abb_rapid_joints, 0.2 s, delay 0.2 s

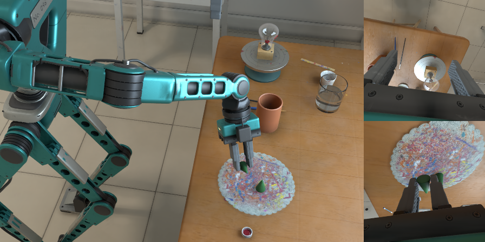R joints 89 5 -122 49 -97 73 -65, 620 -153 57, 23 -39 -89, 90 44 4, 24. L joints 105 43 -92 87 -79 98 -135, 497 224 270, 0 0 -100, 0 100 0, 94. Torso joints 133. Camera 598 -942 1039, -12 67 -73, 99 17 0
T_ROB_R: MoveAbsJ [89.1,4.7,-121.5,49.3,-96.5,73.1,-65.2], vmax, fine, tool0;
T_ROB_R: g_MoveTo 24.1;
T_ROB_L: MoveAbsJ [105.1,42.6,-92.4,87.4,-79.2,98.3,-134.7], vmax, fine, tool0;
T_ROB_L: g_MoveTo 94.0;
Set_torso [133.0];

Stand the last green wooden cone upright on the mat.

T_ROB_R: MoveAbsJ [87.0,0.6,-126.6,52.2,-109.1,74.9,-59.9], vmax, fine, tool0;
T_ROB_R: g_MoveTo 22.1;
